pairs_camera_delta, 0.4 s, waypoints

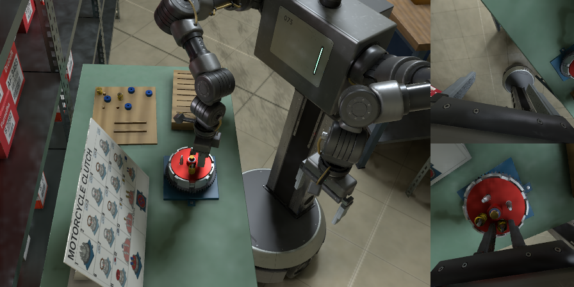R -39 46 1370, -9 67 74, 19 -72 67, 28. L 241 135 1066, -9 66 74, -62 -62 48, 110. Camera 1151, 9 -66 -74

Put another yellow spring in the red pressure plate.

R: position x=-8 y=-33 z=-18 rotation rx=+0.2 ry=+0.2 rz=+0.2 | L: position x=+0 y=+0 z=+0
